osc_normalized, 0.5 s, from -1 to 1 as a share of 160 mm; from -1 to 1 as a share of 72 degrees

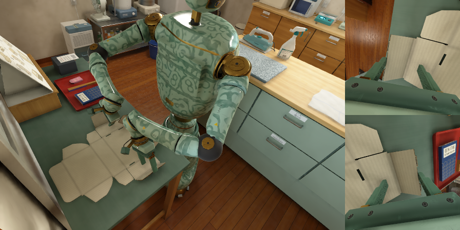R 432 -158 47, 0 -48 -88, -1 -88 48, 76. L 434 191 48, 2 47 -88, 0 -88 -47, 77. Base. Camera 712 505 785, -54 -45 -71, -73 68 12

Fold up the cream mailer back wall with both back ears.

[-0.002, -0.090, 0.002, 0.085, 0.010, -0.004, -0.34, -0.002, 0.091, -0.002, -0.079, 0.004, -0.005, -0.37, 0.000, 0.000, 0.000]
